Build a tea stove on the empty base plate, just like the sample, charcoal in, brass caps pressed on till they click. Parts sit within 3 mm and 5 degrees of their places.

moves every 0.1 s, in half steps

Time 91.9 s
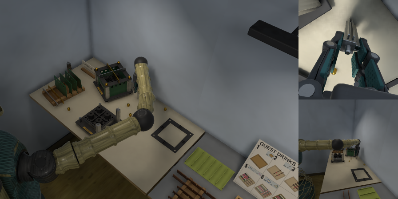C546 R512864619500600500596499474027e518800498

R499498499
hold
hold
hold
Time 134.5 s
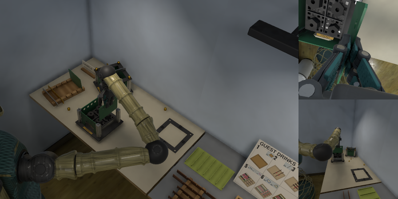C546 R469826547501600500576499435003e535804452

R499510496
hold
hold
hold
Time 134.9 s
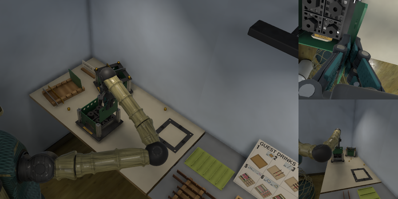C546 R469827546501600500576499435003e535805451

hold
R494502503
R492508506
R494510503
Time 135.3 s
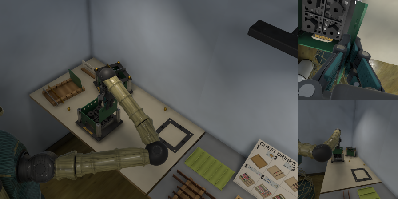C546 R468828547501600500576499435003e535804452

R497508500
R499508499
R499510499
R497516500499500499500
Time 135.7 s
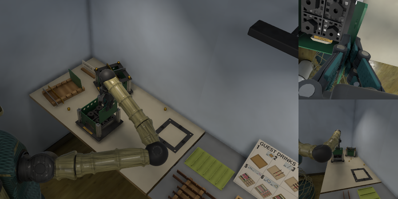C546 R468831547501600500576499435003e535805451

R497524500
R497540500
R499554499
R499562499
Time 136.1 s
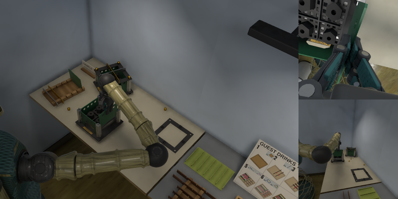C546 R468839547502600499576498435003e535807450

R500564500
R499564499
R499560499
R499540499
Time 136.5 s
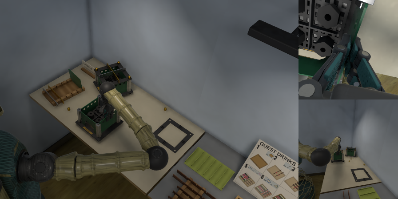C546 R468856547502600499576498435003e536810448

R497520500
hold
R499500499
hold
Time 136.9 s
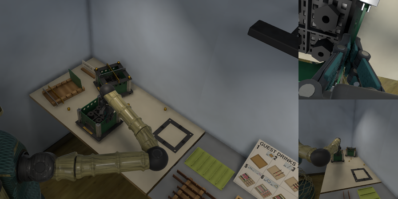C546 R468858547501600499576498435003e536811448

R500500500499500499500
hold
R497502500499500499510
R499502499500500500508
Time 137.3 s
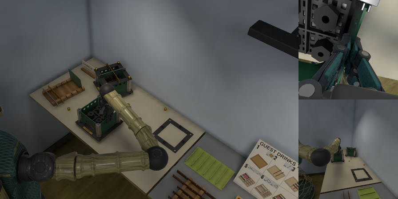C546 R468858547502600499576498435003e536810449

R500502500
hold
R497494500
R497474500
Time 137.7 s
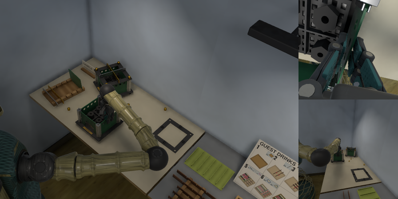C546 R468858547502600499576498435014e536811448

R497452503500498500518
R485442519500490500500
R471442539499482499500
R458456560499474499500e484454577
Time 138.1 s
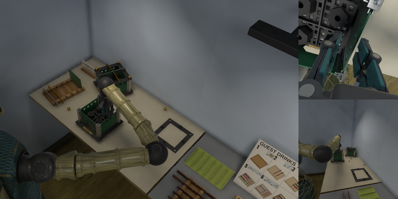C546 R465847551502600499581497441032e534805455

R453474569500468500500
R450486571500466500500
R449486573501466499500
R447486574501464499500
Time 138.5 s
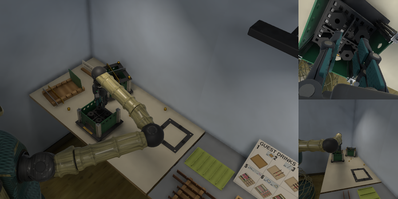C546 R454843567503600498593497463032e528794474

R447486574501464499500
R449488573501466499500
R449488573501466499500e457476578
R449488573501466499500
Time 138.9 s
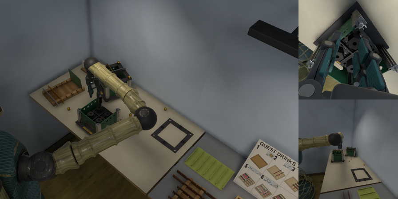C546 R442840583504600499599496490032e519786492

R449490573501466499500
R450490574503466500500
R450490574503464500500
R449490573501464499500e447488566
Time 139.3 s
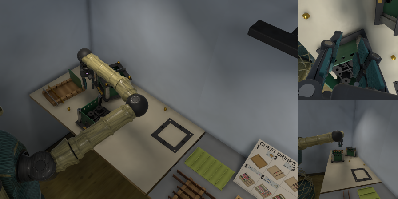C546 R432838598504600500599496513032e508781508

R449492573501466499500e446494564
R450494574501466499500e444496563
R452496573503466500500
R450500574503466500500
